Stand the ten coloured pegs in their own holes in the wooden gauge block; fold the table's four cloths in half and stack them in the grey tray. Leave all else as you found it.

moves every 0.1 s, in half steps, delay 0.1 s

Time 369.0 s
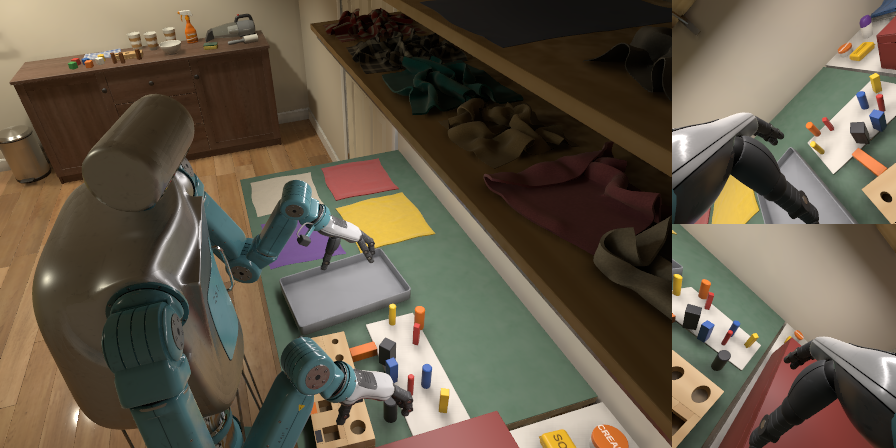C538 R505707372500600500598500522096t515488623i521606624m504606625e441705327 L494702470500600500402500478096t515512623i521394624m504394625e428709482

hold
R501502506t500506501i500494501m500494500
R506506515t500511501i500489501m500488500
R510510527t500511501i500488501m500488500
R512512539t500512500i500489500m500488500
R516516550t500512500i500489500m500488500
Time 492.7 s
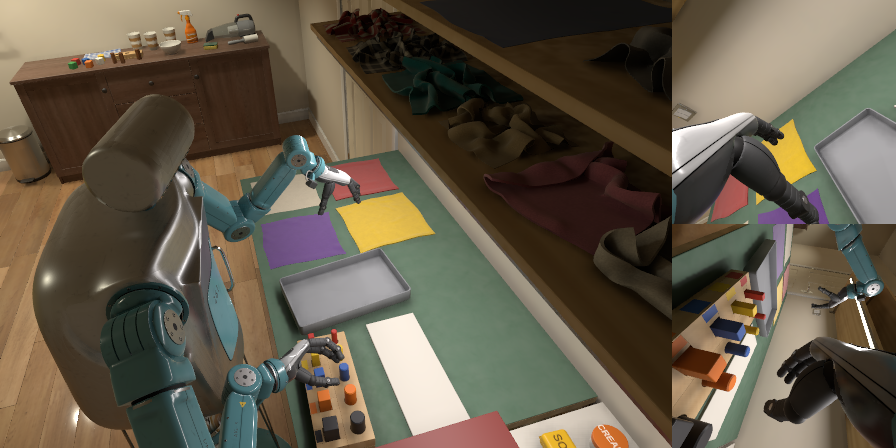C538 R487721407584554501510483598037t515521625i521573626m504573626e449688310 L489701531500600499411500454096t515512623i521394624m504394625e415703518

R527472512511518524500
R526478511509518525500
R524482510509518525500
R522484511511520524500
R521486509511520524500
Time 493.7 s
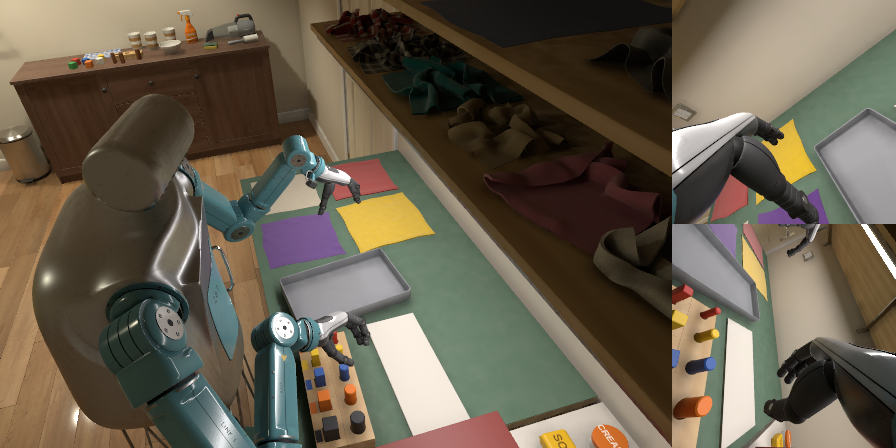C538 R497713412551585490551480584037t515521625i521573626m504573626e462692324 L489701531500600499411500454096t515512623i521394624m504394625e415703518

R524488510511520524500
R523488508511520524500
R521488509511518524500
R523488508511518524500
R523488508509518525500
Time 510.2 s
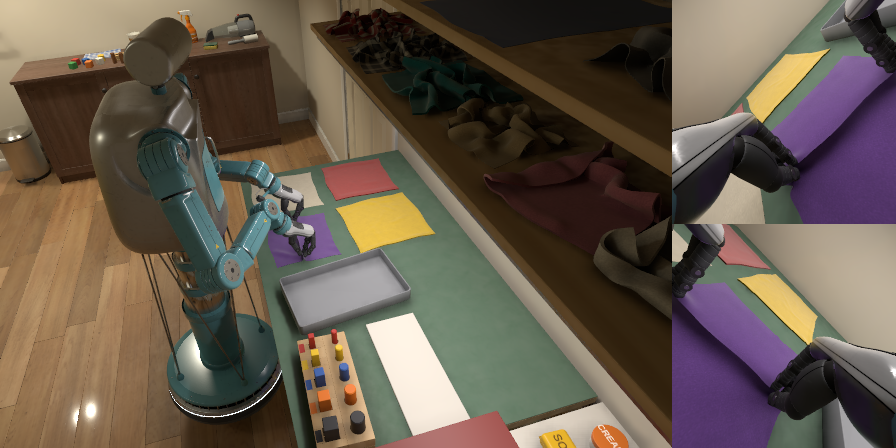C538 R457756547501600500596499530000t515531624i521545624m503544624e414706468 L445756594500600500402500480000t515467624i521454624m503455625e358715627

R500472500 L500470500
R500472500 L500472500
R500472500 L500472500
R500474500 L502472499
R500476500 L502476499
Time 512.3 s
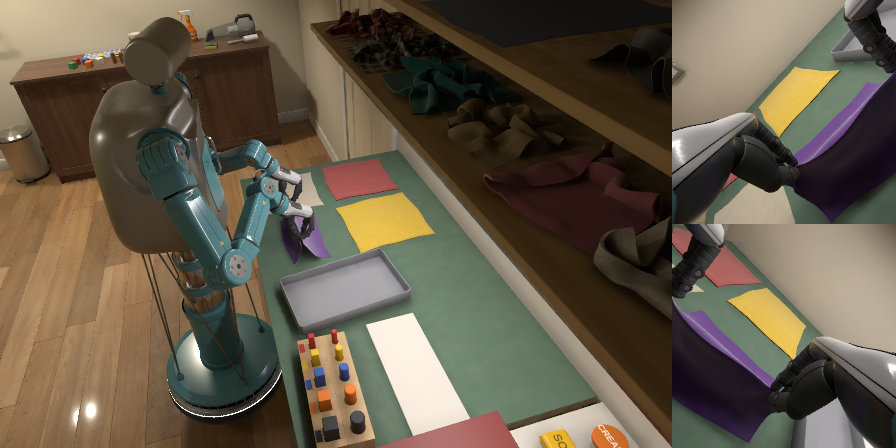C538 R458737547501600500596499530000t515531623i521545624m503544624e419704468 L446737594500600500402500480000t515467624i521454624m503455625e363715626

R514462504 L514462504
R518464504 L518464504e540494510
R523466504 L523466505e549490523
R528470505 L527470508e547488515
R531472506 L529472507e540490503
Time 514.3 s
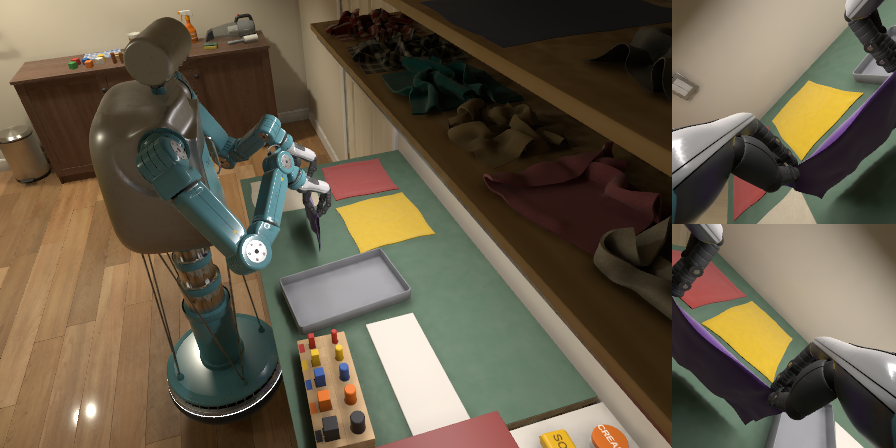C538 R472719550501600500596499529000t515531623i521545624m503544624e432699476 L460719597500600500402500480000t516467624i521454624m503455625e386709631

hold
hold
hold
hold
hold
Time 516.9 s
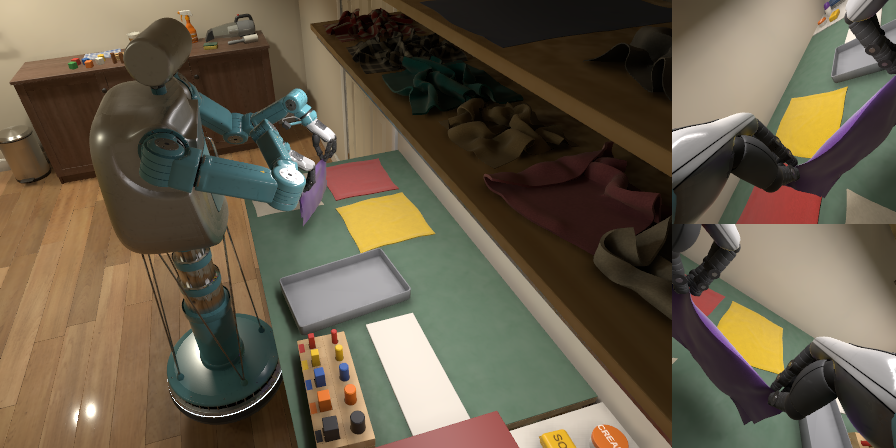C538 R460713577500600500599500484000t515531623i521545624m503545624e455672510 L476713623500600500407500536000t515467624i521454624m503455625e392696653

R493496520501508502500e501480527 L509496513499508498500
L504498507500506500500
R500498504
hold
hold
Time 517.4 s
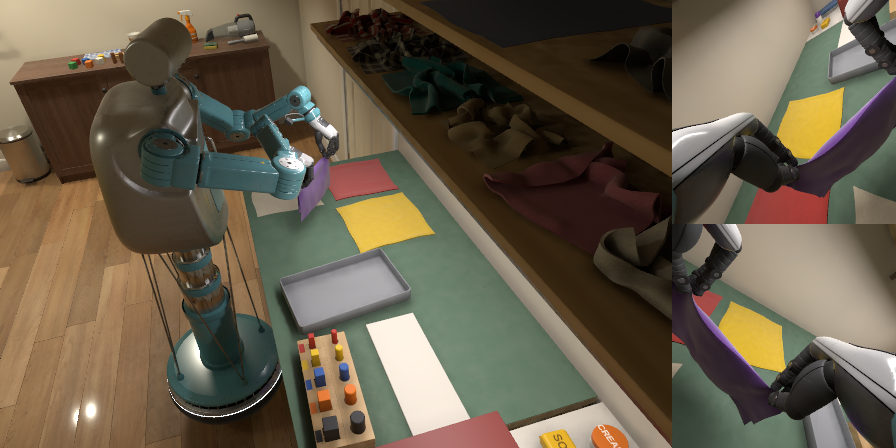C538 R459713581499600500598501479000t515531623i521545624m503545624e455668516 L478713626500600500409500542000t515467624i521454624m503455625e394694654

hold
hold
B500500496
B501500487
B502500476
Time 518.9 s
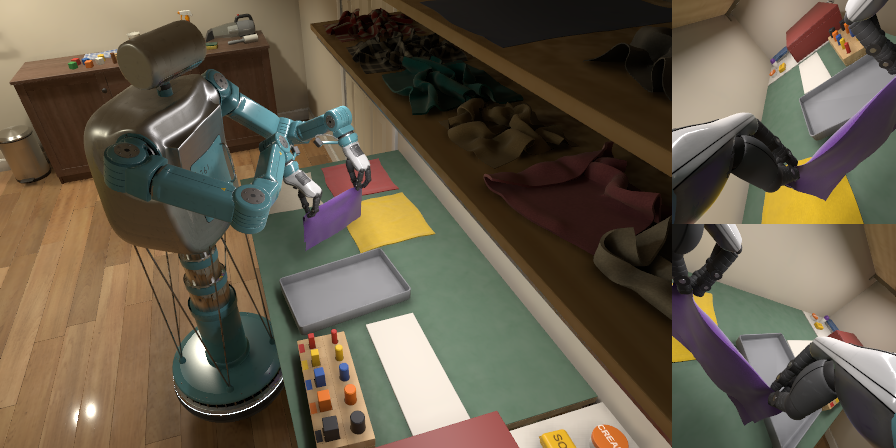C538 R467713536500600501578501438000t515531623i521545624m503545624e437668482 L504713568500600500437500578000t515467624i521454624m503455625e439694633

B506502430
B505502436
B505501444
B504501452
B503501462
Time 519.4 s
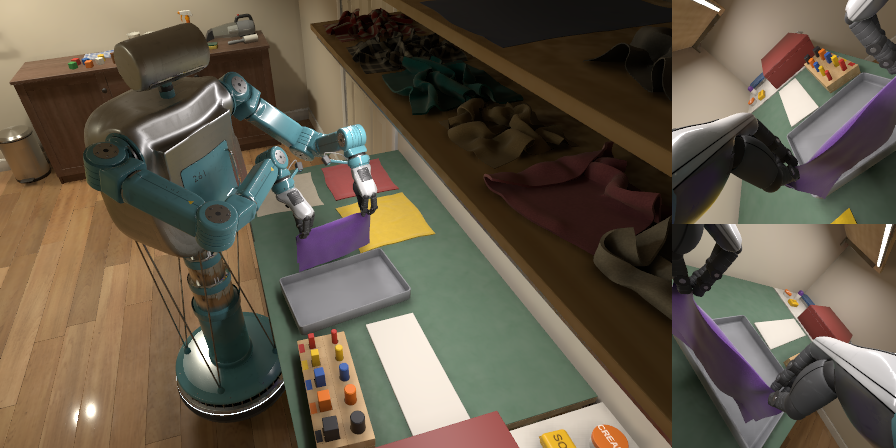C538 R464713512500600501561501421000t515531623i521545624m503545624e420668466 L507713534500600500458500591000t515467624i521454624m503455625e460694612

B502501472
B501500484
hold
hold
hold
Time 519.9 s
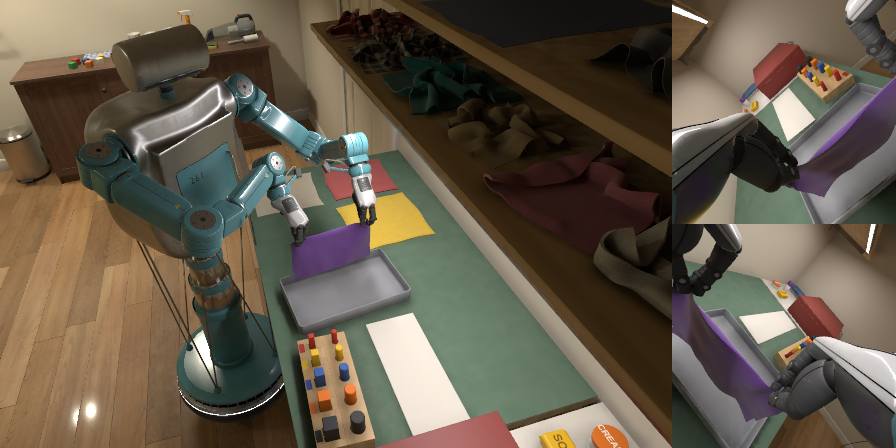C538 R461713505500600501555501416000t515531623i521545624m503545624e413668462 L506713524500600500464500593000t515467624i521454624m503455625e466694603

hold
hold
hold
hold
hold
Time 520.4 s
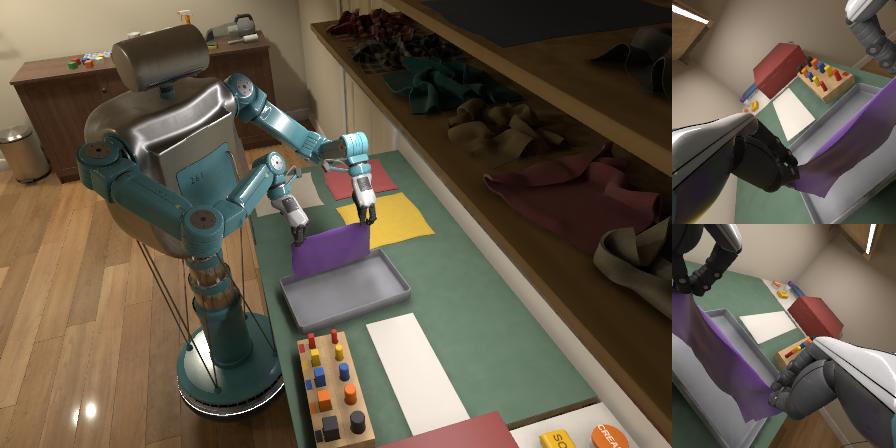C538 R461713505500600500555501417000t515531623i521545624m503545624e413668462 L506713524500600500464500593000t515467624i521454624m503455625e466694603

hold
hold
hold
hold
hold
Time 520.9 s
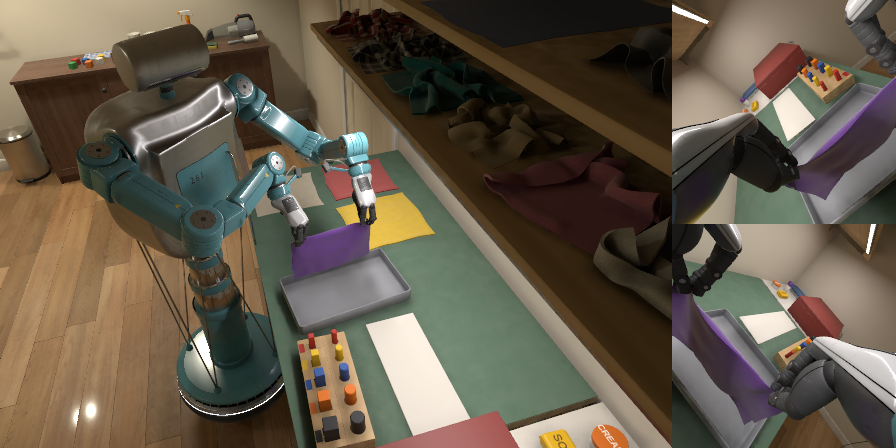C538 R461713505500600500555501417000t515531623i521545624m503545624e413668462 L506713524500600500464500593000t515467624i521454624m503455625e466694603

hold
hold
hold
hold
hold
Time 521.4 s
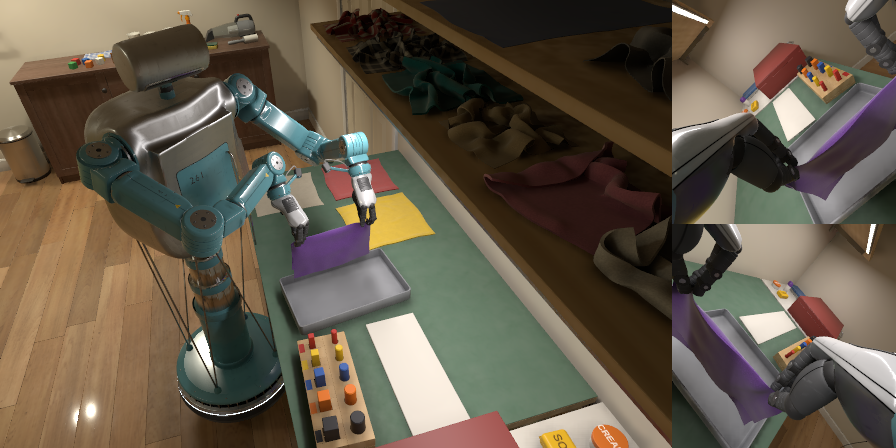C538 R461713505500600500555501417000t515531623i521545624m503545624e413668462 L506713524500600500464500593000t515467624i521454624m503455625e466694603

R501504502 L499504503
R499510503e503492501 L499510503
R498516505e505490502 L500514504
R499518507e506492503 L499518507
R500524509e507492508 L499526510
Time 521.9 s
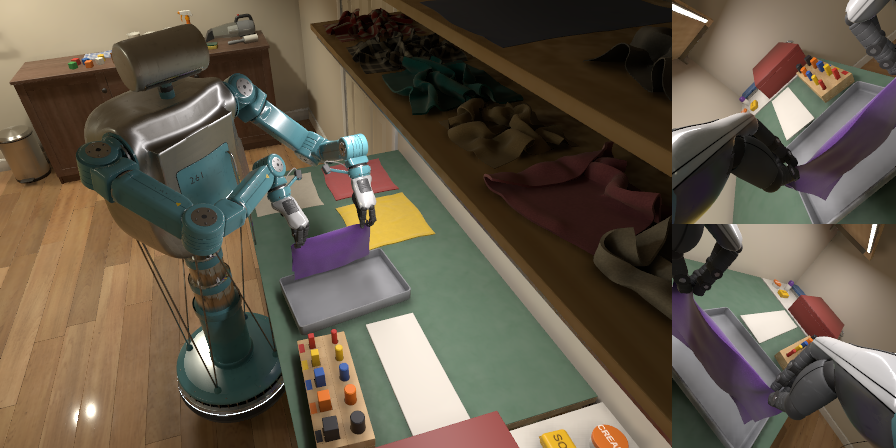C538 R461715506500600500555501417000t515531623i521545624m503545624e414667462 L506715525500600500464500593000t515467624i521454624m503455625e465694604

R499528510500502500500e507490510 L499530510
R498530508e506498511 L499530510
R498530505 L499530507
R504528498 L504528498
R506528490 L505528488
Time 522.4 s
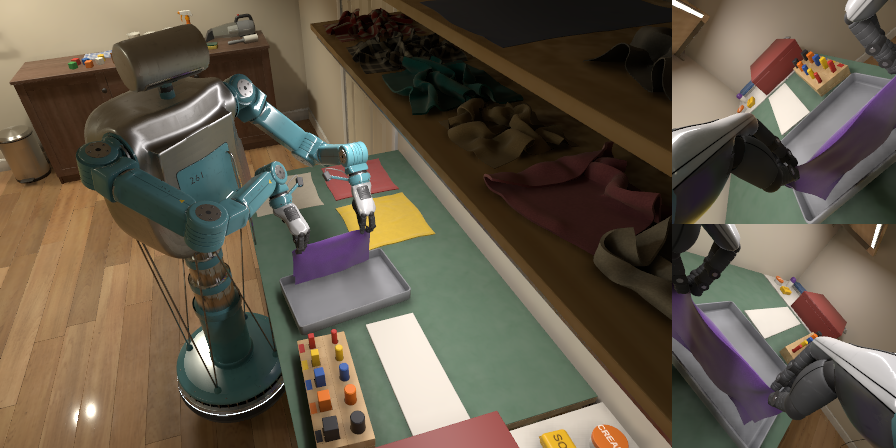C538 R461723508500600500554500416000t515531623i521545624m503545624e415666464 L506722527500600500464500593000t515467624i521454624m503455625e463697607

R507526483 L507526483
R509524479499500498500 L507524480
R508522477 L509522479
R508522477 L508520477
R509518479 L509518479
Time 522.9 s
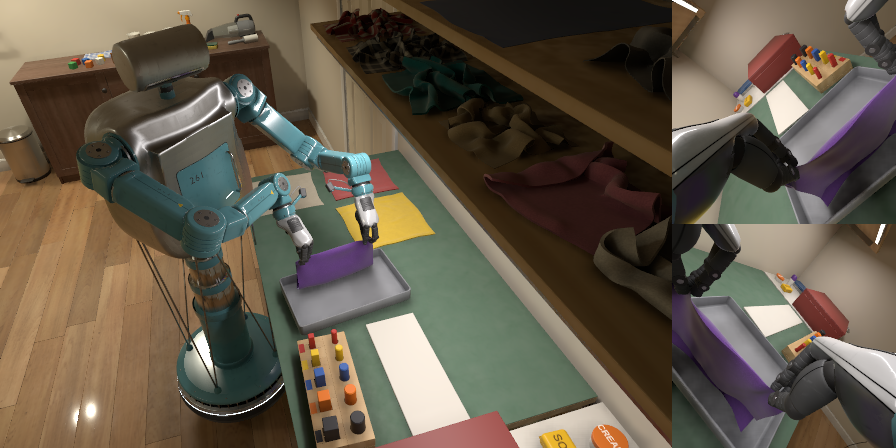C538 R463729503500600500554500416000t515531623i521545624m503545624e413669463 L508729522500600500464500593000t515467624i521454624m503455625e462698603

R507516483 L507516483
R504512486 L505510488
R504508491 L504506491
hold
L501502497
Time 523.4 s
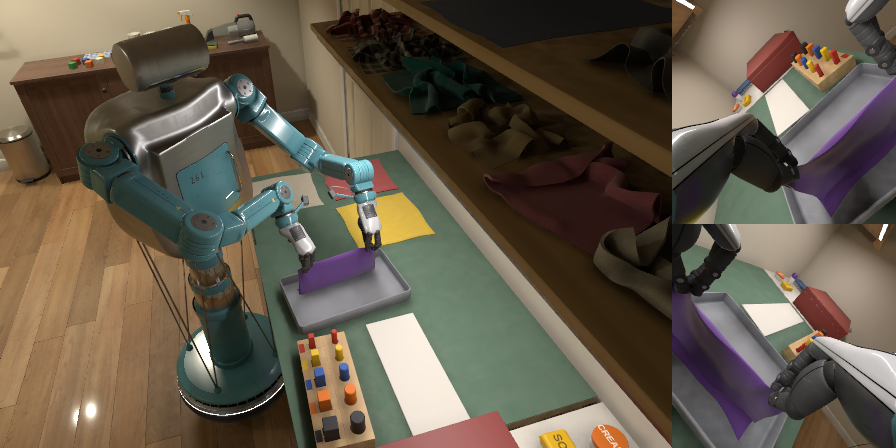C538 R464732500500600500554500416000t515531623i521545624m503545624e412670461 L509732518500600500464500593000t515467624i521454624m503455625e462698599

hold
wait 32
R499500503 L499498503
R497500506 L497498506
R495498512 L497496511
R492498515 L496496514
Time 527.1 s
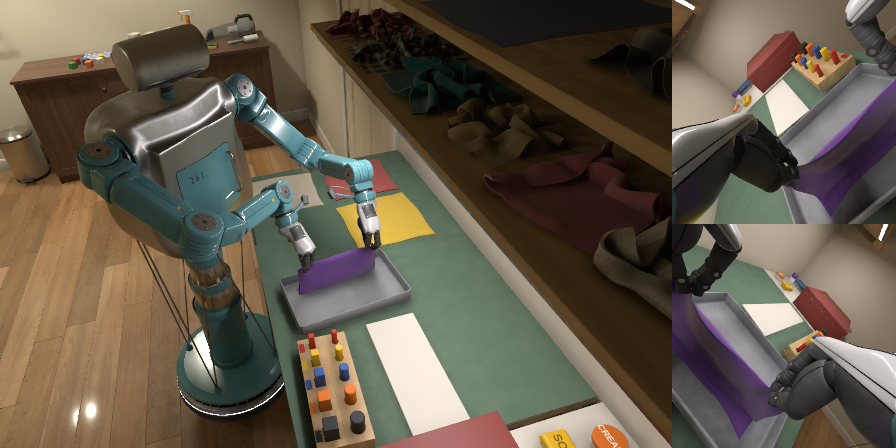C538 R464732500500600500554500416000t515531623i521545624m503545624e412670461 L509732519500600500464500593000t515467624i521454624m503455625e462698599

R491498521501502502500e508498514 L493496517
R490500524 L493498520
R492502523 L492500518500502500500
R492504518 L494502515
R493504513 L495502512
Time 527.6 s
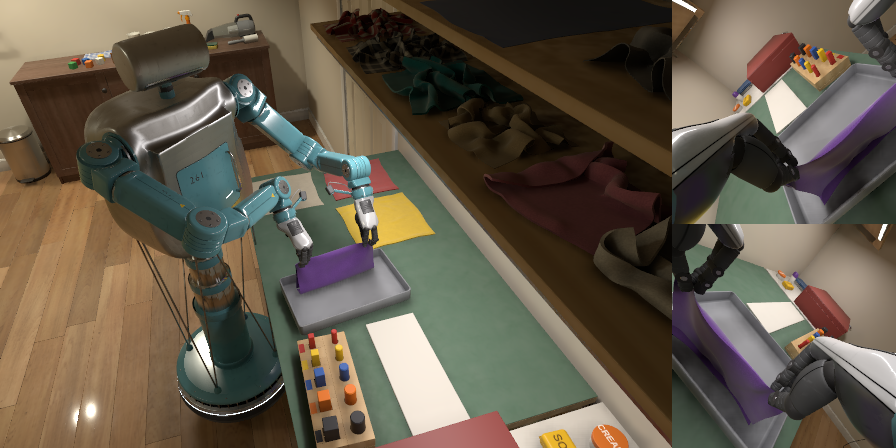C538 R462732506500600500554500416000t515531623i521545624m503545624e413670464 L507731523500600500465500594000t515467624i521454624m503455625e461698604

R496502509 L498502508
R498500505
R499500503
L500500500
hold
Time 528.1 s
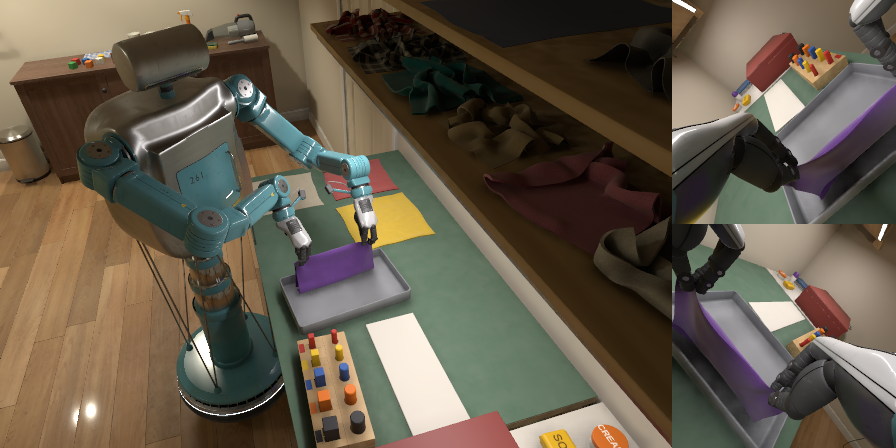C538 R461733508500600500554501416000t515531623i521545624m503545624e413671466 L507732525500600500465500594000t515467624i521454624m503455625e460699606

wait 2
R502502495 L501500497
R502504492 L502502495
R505506488499500498500 L503504489
R508506485499498498500 L506506485
R509510479 L507510483502498499500
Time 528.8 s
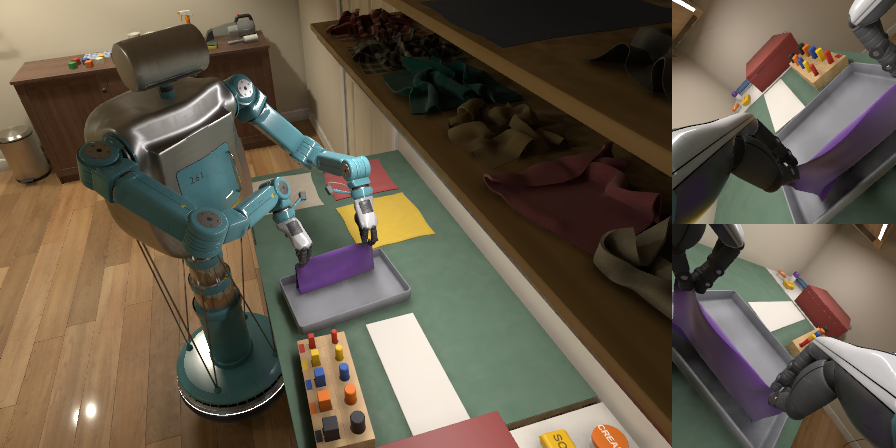C538 R462733506500600500554500416000t515531623i521545624m503545624e413671465 L507732524500600500465500594000t515467624i521454624m503455625e461699604

R510512476 L507514480
R510516476 L509514479500500500500
R510516476 L509516479
R508518477 L507518480
R509518479 L507520480
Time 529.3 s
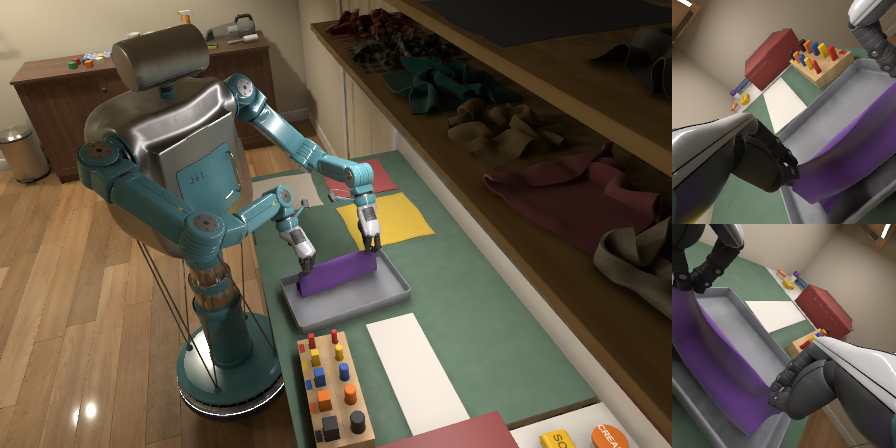C538 R464737500500600500554500416000t515531623i521545624m503545624e411672462 L509735519500600500465500594000t515467624i521454624m503455625e461698599

R509520479 L508520482
R509520479 L508522482
R507518483e500498496 L508520485
R504514486 L505516488
R504510491 L504512491
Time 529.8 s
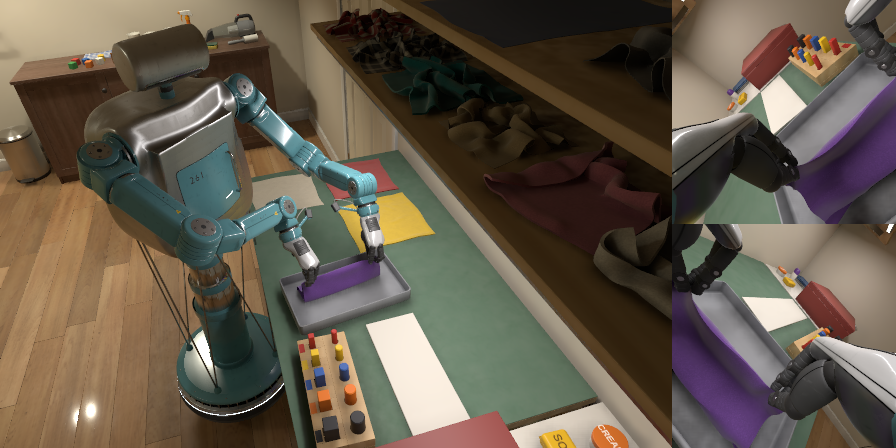C538 R466742495500600500554500416000t515531623i521545624m503545624e410673461 L511741514500600501465499594000t515467624i521454624m503455625e462698594

R502508492 L503508494
hold
R502502499
L500500500
R500500500
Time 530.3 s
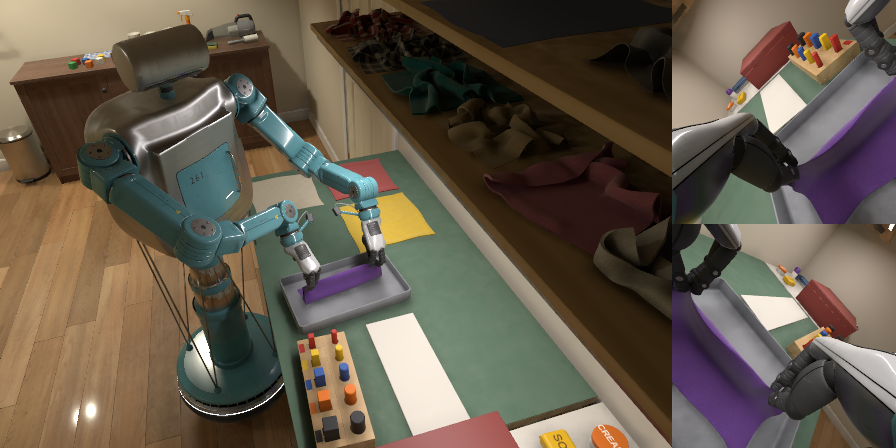C538 R467744493500600500554500416000t515531623i521545624m503545624e410673460 L512743512500600500465500594000t515467624i521454624m503455625e462698592

hold
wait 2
R503504496 L503504496
R503508494 L502510492
R503512489 L505514488
R504516486 L506518485
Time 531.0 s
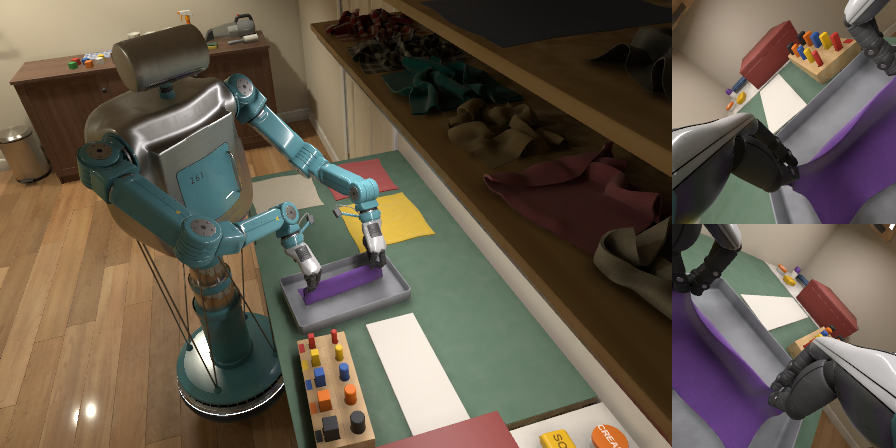C538 R468745492500600500554500416000t515531623i521545624m503545624e410673460 L512744511500600500465500594000t515467624i521454624m503455625e462698591

R507518483 L507518483
R507520483 L507520483
R508518485 L507520483
R506518485 L506520485
R506518485 L506520485
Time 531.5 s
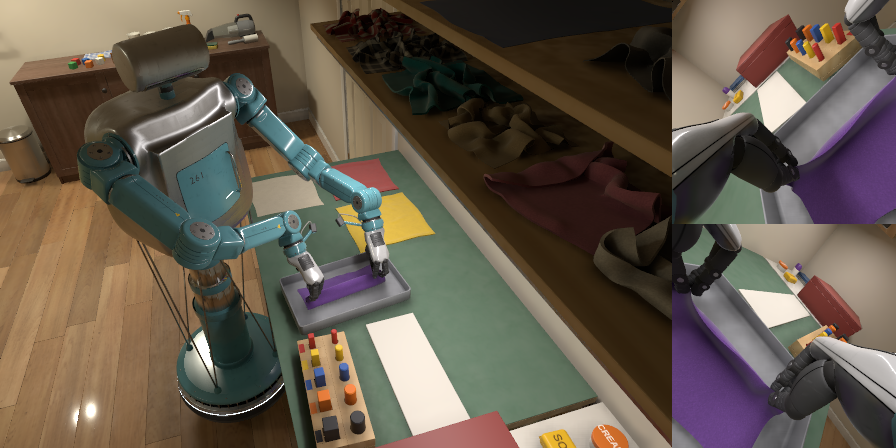C538 R469749488500600500554500416000t515531623i521545624m503545624e408675460 L514749507500600500465500594000t515467624i521454624m503455625e462697586

R506520485 L508520485
R506520485 L508522485
R506520485 L505522484
R505516488 L505516488
R504512491 L502512492
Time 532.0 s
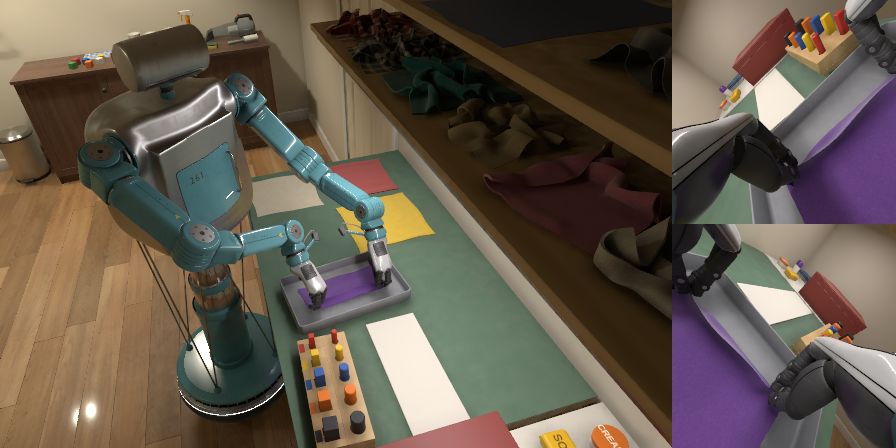C538 R471755484500600500554500416000t515531623i521545624m503545624e407677460 L516754503500600500465500594000t515467624i521454624m503455625e462695579

hold
hold
L502508504
hold
hold
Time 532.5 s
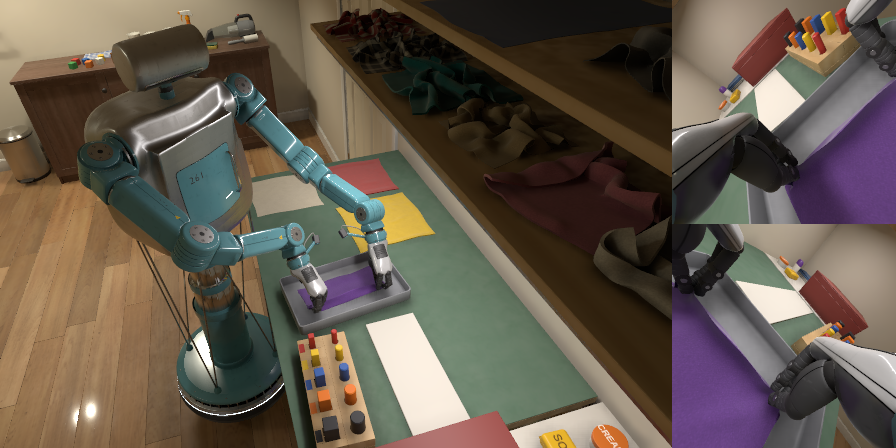C538 R471756484500600500554500416000t515531623i521545624m503545624e407677461 L516755502500600500465500594000t515467624i521454624m503455625e462694577

Rt502523492
Rt502518494i499492496m501499498 L501506506t502479492i498510495m502502497
Rt501505498i501509501m501513501 Lt501495498i500491502m501488501
Rt500493501i501522502m500521502 Lt501509500i501478501m500480501
Rt500489501i501525501m501519501 Lt500514501i502479501m501481500
Rt499488502m501514500 Li501482499m501486499
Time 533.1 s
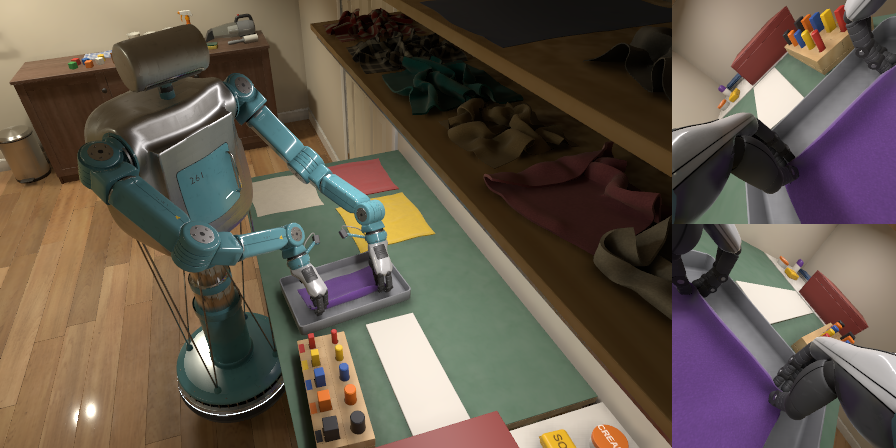C538 R471756484500600500554500416015t516530623i521560625m503561626e407678461 L516756502500600500465500594015t516469624i521440626m503439626e462694577

Rt500494501i500508500m501509500 Li500492500m501492500
Rt500498500m500505500 Lt500502500m500496500
hold
Li500501500
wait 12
R501494497t500496500i500504500m500504500 L500492500t500504500i500496500m500496500
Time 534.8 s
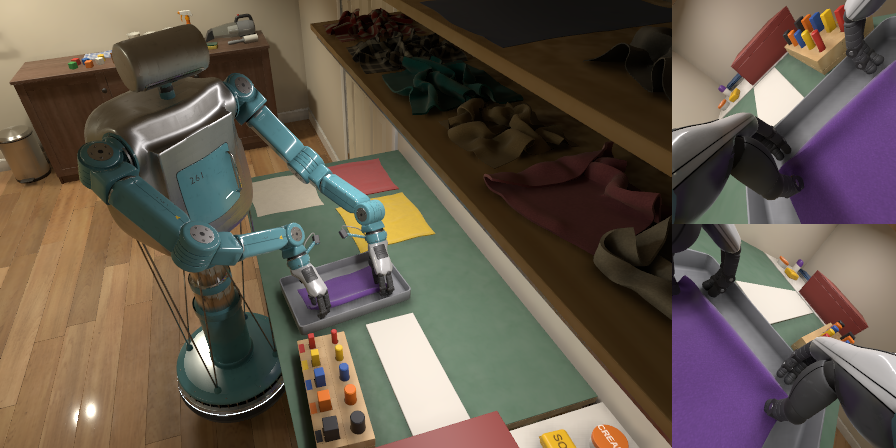C538 R471756484500600500554500416035t515522624i521572625m504572625e407677461 L516756502500600500465500594036t515479624i521428626m504428625e462694577

R501486497t500493500i500507500m500507500 L501484497498500501500t500507500i500492500m500492500
R501476497500502500500 L502476499
R500470500t500496500e507480492 L500468500
R498462505 L497462506i500499500m500499500
R495458512 L495456512
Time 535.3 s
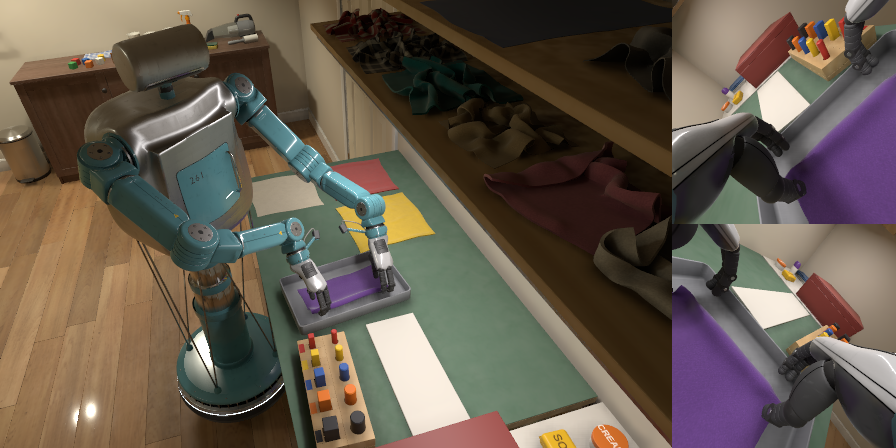C538 R471750483500600500554500416049t515515624i521579625m504579625e408675459 L516750502500600500465500594050t515485624i521421626m504420625e463694579

R492454518 L493454520
R489456522499500503500 L490456524
R491456525 L489456526
R491456525 L491456525
R491456525e512478500 L491456525
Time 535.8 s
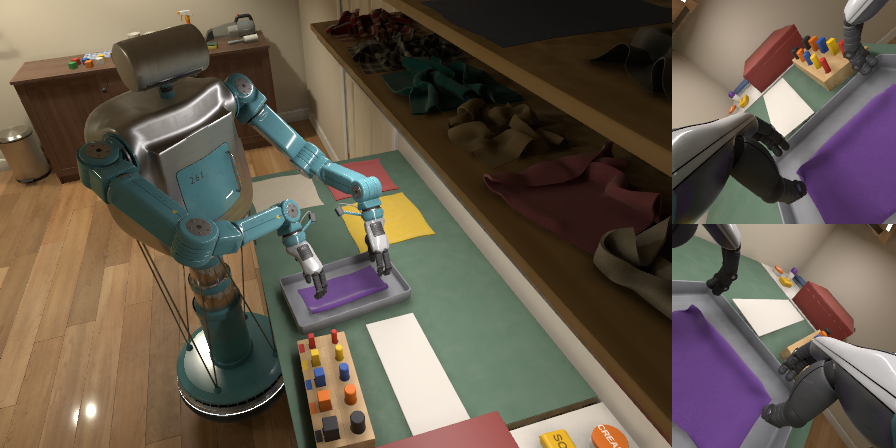C538 R469738489500600500554500416049t515515624i521579625m504579625e409670457 L514738508500600499465501594050t515486624i521421626m504420625e464695587

R490456524 L490456524
R492462523 L491462521
R494468519 L493468517
R494476515 L493476513
R496482509 L496484509
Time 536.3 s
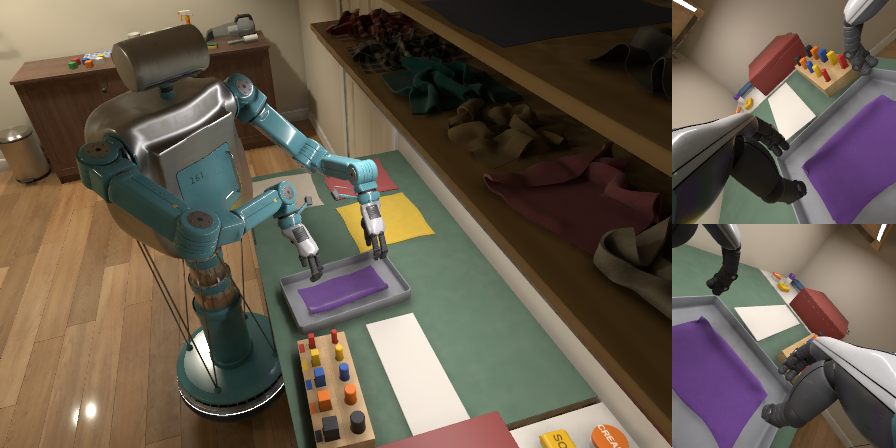C538 R467728494500600499554500416049t515515624i521579625m504579625e411666458 L512728513500600499465501594050t515486624i521421626m504420625e465696593

L498492505
hold
R500500500
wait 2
B500500503
B500500510
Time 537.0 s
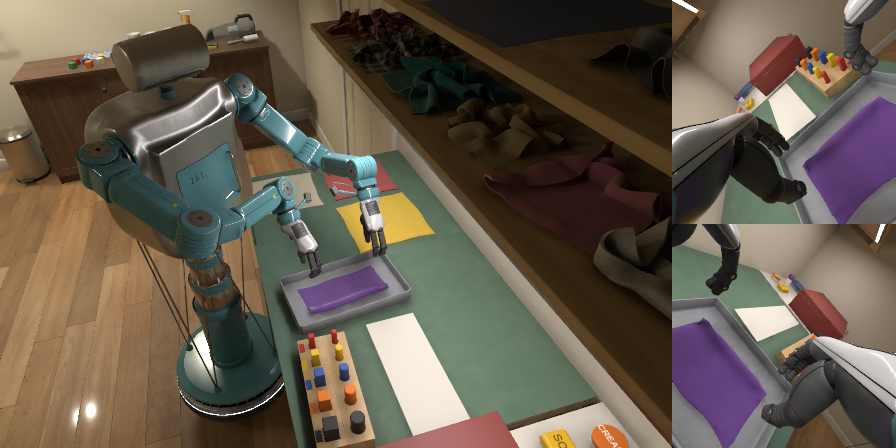C538 R466727495499600500554500416049t515515624i521579625m504579625e412665458 L511726514500600500465500594050t515486624i521421626m504420625e465695595

B500500520
B501500531
B501500542
B501500551
B502500558
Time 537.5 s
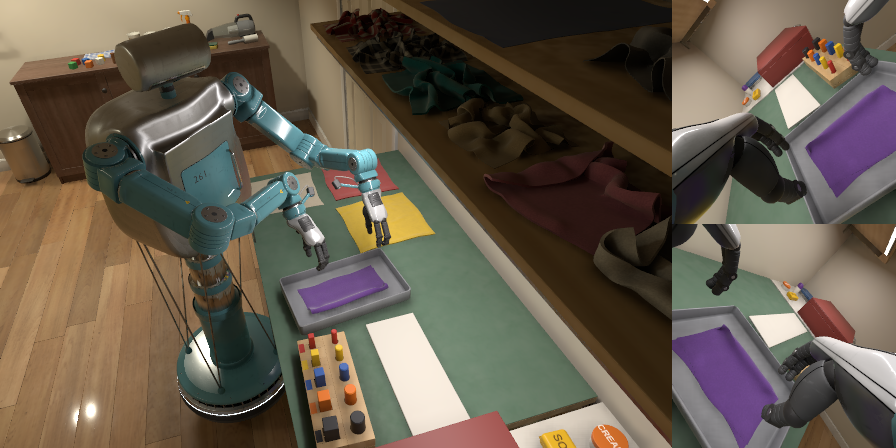C538 R472727504499600500561500421049t515515624i521579625m504579625e421665462 L514726527500600500456500590050t515486624i521421626m504420625e461695603

B502499565
B502499570
B502500574
B502500577
B502500579
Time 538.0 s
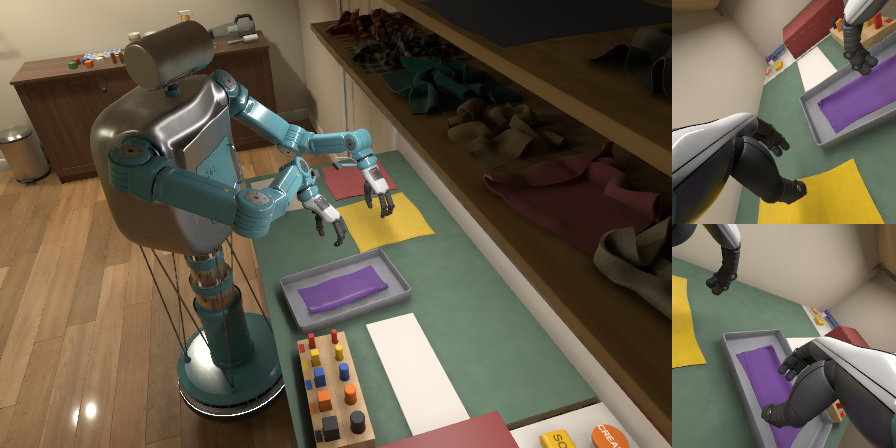C538 R481727530500600499579500439049t515515624i521579625m504579625e442665477 L517726563500600499435500576050t515486624i521421626m504420625e446695623

B502500578
B501500575
B501500572
B502500567
B502500561
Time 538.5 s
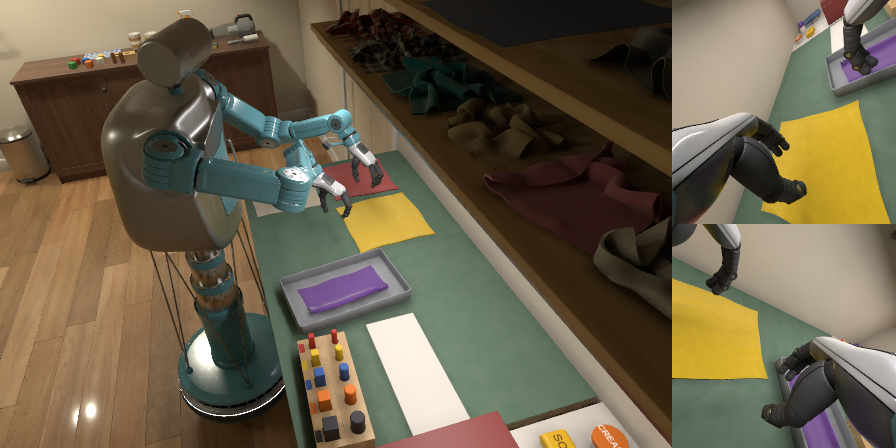C538 R484727563500600499593500464049t515515624i521579625m504579625e462665500 L508726605500600499416500554050t515486624i521421626m504420625e423695642

B501499553
B501499545
B501500535
B501500525
B500500514
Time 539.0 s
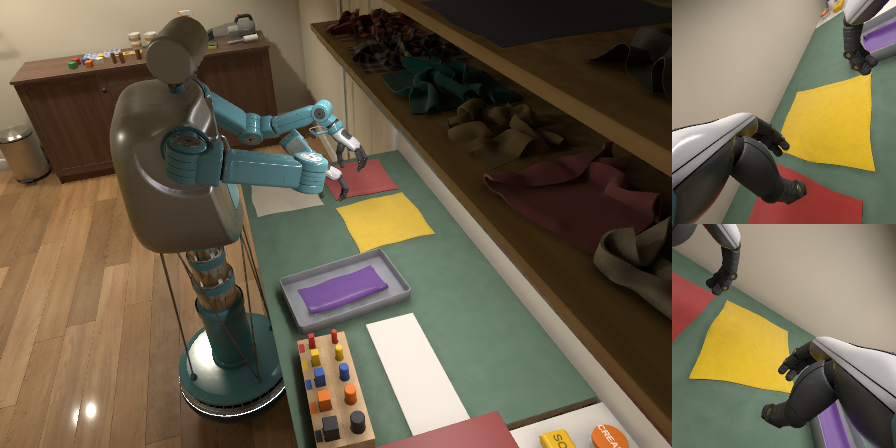C538 R480727583500600499598500483049t515515624i521579625m504579625e471665518 L496726629500600499407501537050t515486624i521421626m504420625e406695649

hold
hold
hold
hold
hold
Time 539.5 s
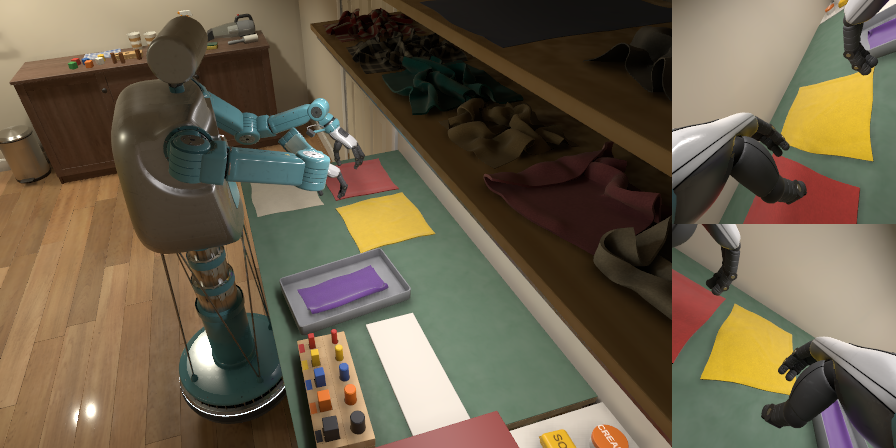C538 R479727586500600499599500485049t515515624i521579625m504579625e472665520 L494726632500600500406500535050t515486624i521421626m504420625e404695650

R509500495500496500500 L503500496500496500500
R522502490500492500500 L507502492500492500500
R537504484500488500500 L513504486500486500500
R548506479500486500500 L516506482500482500500
R560506472500482500500 L518506479500476500500
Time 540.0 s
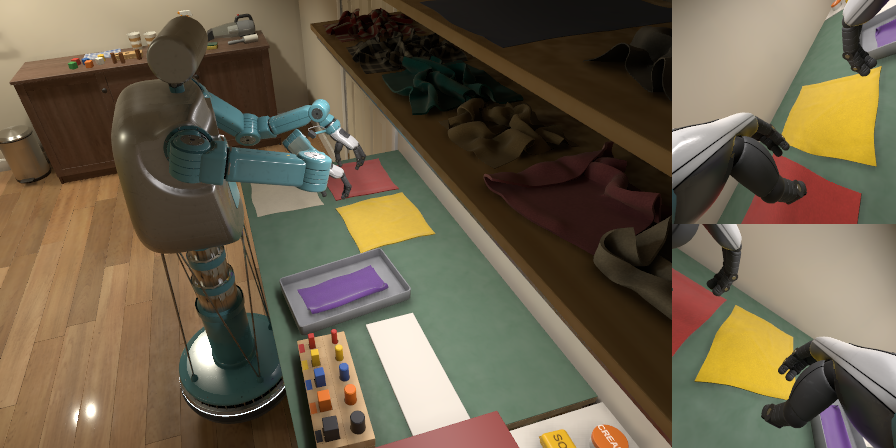C538 R484727584500600499600500490049t515515624i521579625m504579625e473664517 L496727631500600500404500529050t515486624i521421626m504420625e404696648

R570506469500478500500 L521508475500472500500
R576506468502474499500e514480442 L524508473500472500500
R576508468503474501500e512480446 L524508473502472499500
R577508465501476502500 L524508473502470499500e520498471
R575506466500476500500 L523508471500470500500e523492480
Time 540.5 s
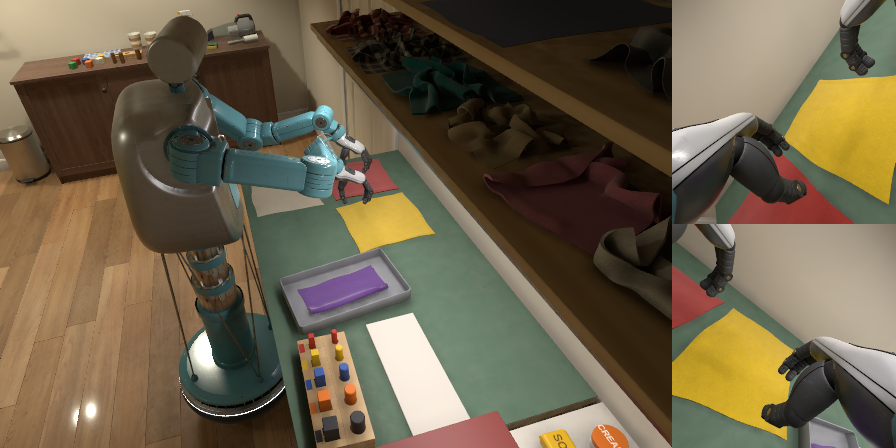C538 R502729577500600499599500511049t515515624i521579625m504579625e477660503 L501729624500600500400500506050t515486624i521421626m504420625e408698640

R575506466502476499500 L524506473500470500500e525488484
R573508467502476499500 L524506473500472500500e527488483
R566506471502478499500 L522506477500476500500e524490478
R556506477502482499500 L517506482500480500500e518494474
R541504482500488500500 L512504484502484499500
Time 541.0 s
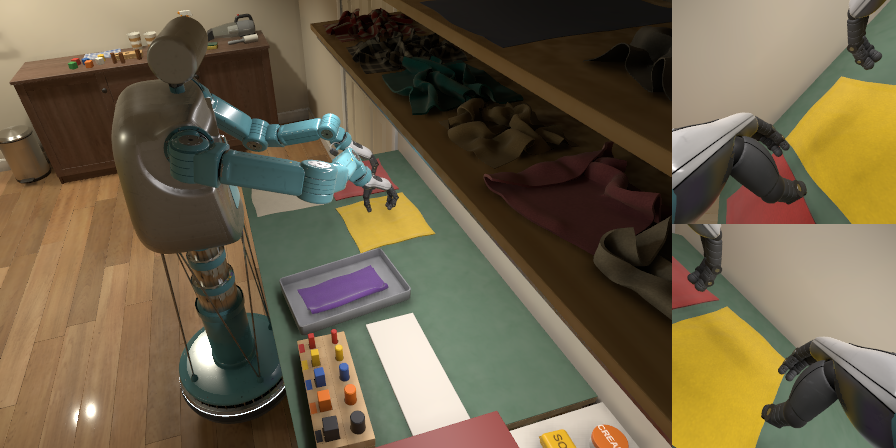C538 R521731568500600500595500532049t515515624i521579625m504579625e477658494 L508731618500600500402500480050t515486624i521421626m504420625e415695635

R527502487500492500500 L508504489502488499500
R515500494 L504502495
hold
hold
hold
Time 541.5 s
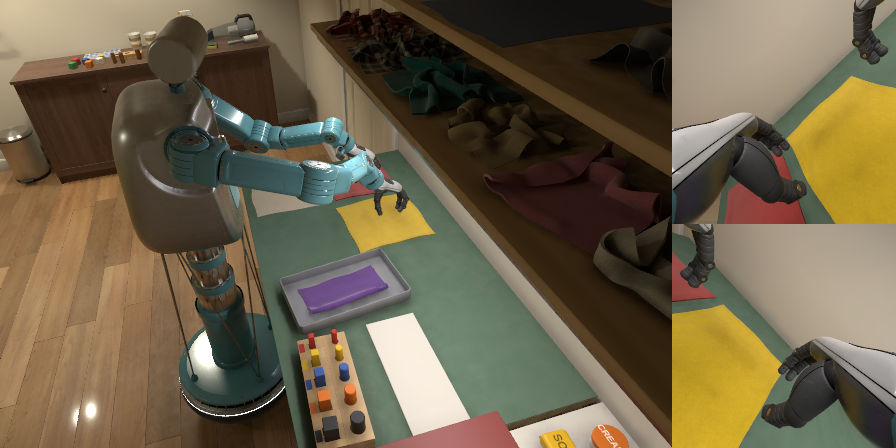C538 R527731565500600500592500538049t515515624i521579625m504579625e477657493 L510731615500600500404500472050t515486624i521421626m504420625e417694631

hold
R503508501 L503508501
R505514502 L506514503
R510522501 L511522503
R514528501 L515528506
R517538502 L519536506
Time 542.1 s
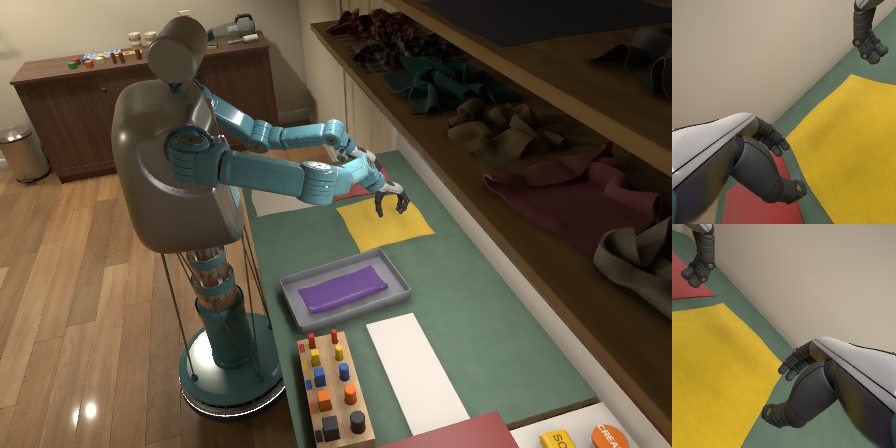C538 R528734566500600500593500538049t515515624i521579625m504579625e477659494 L511734616500600500404500472050t515486624i521421626m504420625e418694630

R518544504 L522542506
R520546503 L523546508
R520546503 L523546508
R517548502 L519546506
R513548502500502500500 L516546505500500500500
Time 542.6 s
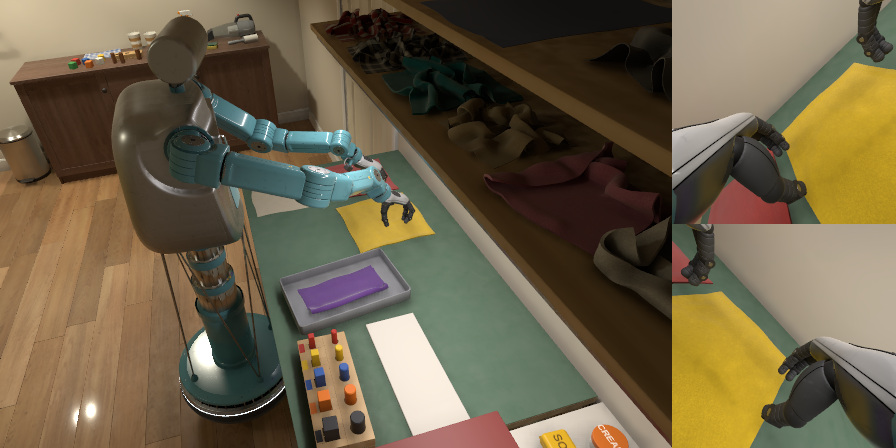C538 R533745566500600500592500538049t515515624i521579625m504579625e475666501 L516745618500600500404500472050t515486624i521421626m504420625e422692626

R507542501 L508544502e517482489
R503536501 L503536501e513484495
R502528499 L500528500e508490498
R500520500 L500518500e507494496
R500510500 L500510500
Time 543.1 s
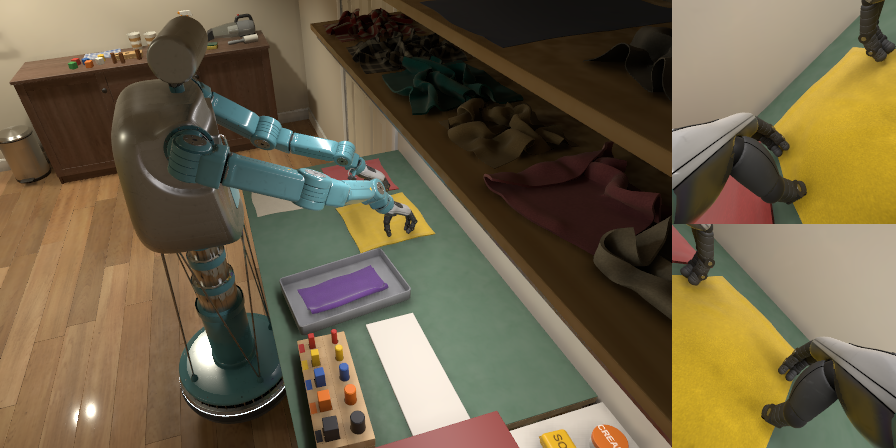C538 R535756567499600500593501537049t515515624i521579625m504579625e472672508 L518755618500600500404500472050t515486624i521421626m504420625e426687623

L500504500
hold
hold
R500502500 L500502500
R500504500 L500504500
